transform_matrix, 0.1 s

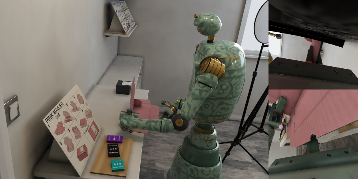R 318 69 767, 66 53 -54, 7 -75 -66, 0. L 489 128 851, 8 -98 -18, 100 8 -1, 2. Base. Camera 269 1468 1551, 14 -92 -37, -98 -18 7
right matrix: 0.751 0.071 0.656 0.318 -0.392 -0.751 0.530 0.069 0.530 -0.656 -0.537 0.767; gripper: 0.000
left matrix: -0.027 0.996 0.080 0.489 0.174 0.084 -0.981 0.128 -0.984 -0.013 -0.176 0.851; gripper: 0.002
base: 0.000 0.000 0.000

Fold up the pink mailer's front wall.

right matrix: 0.754 0.070 0.653 0.319 -0.391 -0.752 0.531 0.071 0.528 -0.656 -0.539 0.768
left matrix: -0.026 0.997 0.078 0.488 0.201 0.082 -0.976 0.128 -0.979 -0.009 -0.202 0.848; gripper: 0.000
